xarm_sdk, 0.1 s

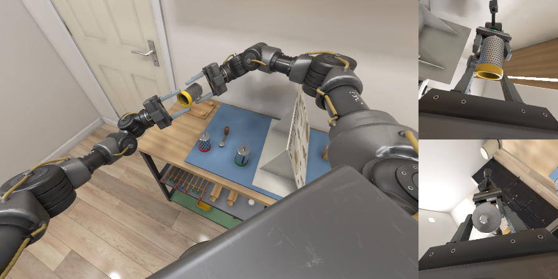R 612 -215 271, -6 97 -24, -44 -25 -87, 67. L 581 -157 271, -18 -92 35, 43 24 87, 58. Base. Camera 119 -34 628, 57 -28 -77, -45 -90 0
right.set_servo_cartesian([611.7, -215.3, 271.2, -105.8, 25.9, -3.4])
right.set_gripper_position(516)
left.set_servo_cartesian([581.4, -157.4, 271.4, 68.0, 20.7, -19.4])
left.set_gripper_position(447)
base.move(0.0, 0.0, 0.0)

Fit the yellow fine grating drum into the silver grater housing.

right.set_servo_cartesian([612.0, -215.4, 271.0, -105.9, 25.8, -3.4])
right.set_gripper_position(621)
left.set_servo_cartesian([580.8, -157.1, 271.1, 67.9, 20.7, -19.5])
left.set_gripper_position(370)
